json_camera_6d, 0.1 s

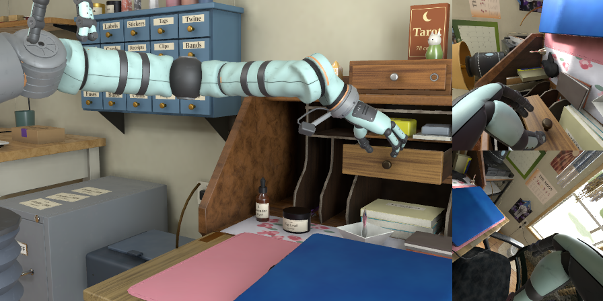R -190 -134 556, 0 99 15, 82 9 -56, 81, tips 13 -10 103, 18 89 104, 3 90 105. L 297 -2 933, 39 63 67, -82 -8 56, 34, tips 12 -16 104, 18 -62 105, 4 -62 105. Camera 1106, -1 -99 -15
{"right": {"position": [-0.190, -0.134, 0.556], "rotation": [0.569, -0.128, 0.812, 0.822, 0.087, -0.563], "gripper": 0.081, "thumb": [0.013, -0.010, 0.103], "index": [0.018, 0.089, 0.104], "middle": [0.003, 0.090, 0.105]}, "left": {"position": [0.297, -0.002, 0.933], "rotation": [-0.407, 0.775, -0.484, -0.825, -0.084, 0.559], "gripper": 0.034, "thumb": [0.012, -0.016, 0.104], "index": [0.018, -0.062, 0.105], "middle": [0.004, -0.062, 0.105]}}

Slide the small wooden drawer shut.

{"right": {"position": [-0.190, -0.134, 0.556], "rotation": [0.569, -0.129, 0.812, 0.822, 0.085, -0.563], "gripper": 0.081, "thumb": [0.013, -0.010, 0.103], "index": [0.018, 0.089, 0.104], "middle": [0.003, 0.090, 0.105]}, "left": {"position": [0.300, 0.016, 0.938], "rotation": [-0.343, 0.860, -0.379, -0.825, -0.082, 0.559], "gripper": 0.034, "thumb": [0.012, -0.016, 0.104], "index": [0.018, -0.062, 0.106], "middle": [0.004, -0.063, 0.105]}}
